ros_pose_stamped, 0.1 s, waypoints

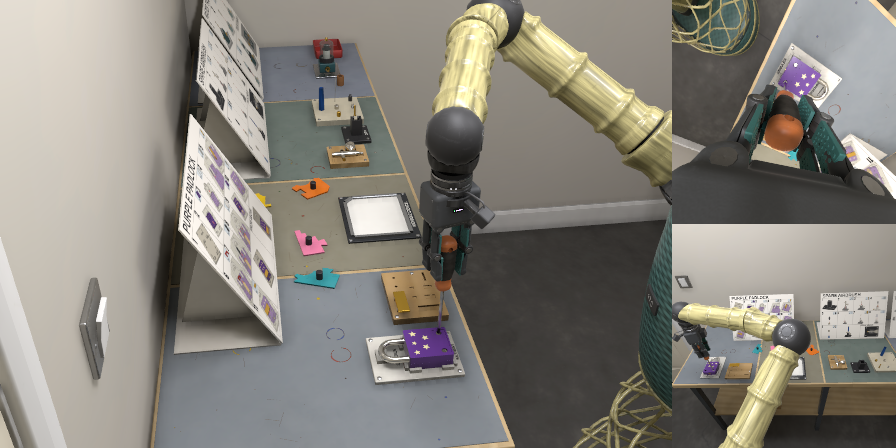R 585 86 191, -1 -1 -100, 90 43 -1, 30. Base. Camera 679 1081 930, 7 -83 -56, -100 -8 -1
pose: {position: {x: 0.5850, y: 0.0860, z: 0.1907}, orientation: {x: 0.535, y: 0.845, z: -0.008, w: 0.000}}
gripper: {position: 0.0304}
base: {forward: 0.0000, left: 0.0000, turn_left: 0.000}

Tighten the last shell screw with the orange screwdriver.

pose: {position: {x: 0.5825, y: 0.0853, z: 0.1875}, orientation: {x: 0.787, y: 0.617, z: -0.013, w: -0.002}}
gripper: {position: 0.0210}
base: {forward: 0.0000, left: 0.0001, turn_left: 0.001}
